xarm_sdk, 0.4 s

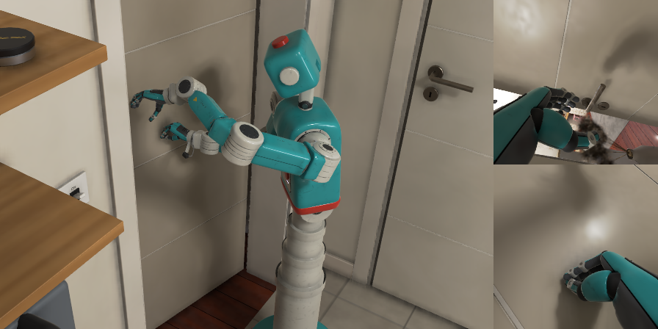R 388 -345 878, 66 -49 -57, 46 -34 82, 0, tips 8 29 81, 15 32 82, 2 32 83, -8 32 80, -18 33 72. L 460 -84 1126, 52 -7 -85, -60 68 -42, 44, tips 10 -4 82, 14 -58 82, 2 -58 83, -9 -58 81, -18 -58 72. Camera 551 1378 1974, -20 -80 -57, -97 22 4
right.set_servo_cartesian([387.7, -345.2, 878.3, 125.1, -0.1, 53.4])
right.set_gripper_position(0)
right.move_thumb(8.4, 29.3, 80.6)
right.move_index(14.6, 31.8, 82.3)
right.move_middle(2.1, 31.7, 82.6)
right.move_ring(-8.2, 32.5, 80.4)
right.move_little(-18.4, 33.4, 71.8)
left.set_servo_cartesian([460.4, -83.6, 1126.5, -153.6, 18.2, -129.7])
left.set_gripper_position(589)
left.move_thumb(10.1, -4.0, 81.7)
left.move_index(13.8, -57.9, 82.4)
left.move_middle(2.2, -57.7, 83.1)
left.move_ring(-8.6, -57.9, 80.6)
left.move_little(-17.7, -57.7, 72.4)

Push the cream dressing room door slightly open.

right.set_servo_cartesian([399.4, -359.9, 878.7, 125.1, -0.1, 52.4])
right.move_thumb(8.4, 32.3, 79.9)
right.move_index(14.1, 29.8, 81.5)
right.move_middle(2.4, 30.1, 81.7)
right.move_ring(-8.2, 32.9, 80.5)
right.move_little(-18.2, 33.7, 71.6)
left.set_servo_cartesian([460.2, -83.3, 1126.4, -153.7, 18.2, -129.8])
left.set_gripper_position(590)
left.move_thumb(10.4, -3.6, 81.6)
left.move_middle(2.2, -57.8, 83.1)
left.move_ring(-8.4, -57.5, 80.9)
left.move_little(-18.1, -58.9, 72.0)
